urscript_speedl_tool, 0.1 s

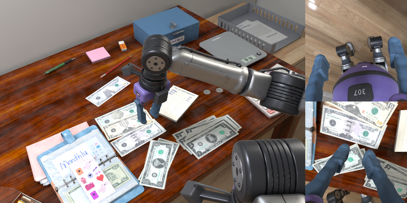R -34 622 612, -14 99 5, 79 8 61, 24. L 116 504 201, 0 100 0, 14 0 99, 100. Camera 725, -2 68 73, 100 4 0

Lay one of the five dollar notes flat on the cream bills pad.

speedl(in_tool([0.015, -0.048, 0.116, -0.18, -0.06, -0.02]), a=5) # right
rq_move(194) # right
speedl(in_tool([0.000, 0.000, 0.000, 0.00, 0.00, 0.00]), a=5) # left
rq_move(0) # left
